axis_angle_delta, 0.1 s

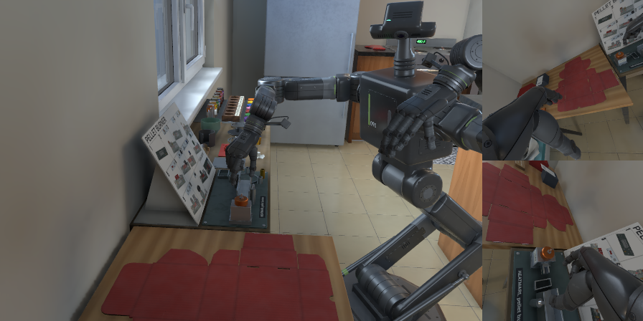R 565 9 112, -1 -1 -100, 84 54 -1, 44, tips 15 8 125, 15 90 125, 6 44 74, -10 40 66, -21 39 60. L 328 428 334, 0 0 -100, -100 0 0, 96, tips 15 12 123, 21 -106 124, 4 -106 125, -13 -107 122, -28 -104 102. Base. Camera 922 1155 630, -27 -89 -36, -96 28 2

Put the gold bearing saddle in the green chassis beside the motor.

right position: -2.7 -6.7 -0.3; rotation: -0.01 0.04 -1.00 7.9; gripper: 3.8; thumb: 0.0 0.4 0.0; index: 0.0 -0.5 0.0; middle: 0.0 0.0 0.0; ring: 0.0 0.0 0.0; little: 0.0 0.0 0.0
left position: 0.0 0.0 0.0; rotation: 0.75 -0.62 0.22 0.1
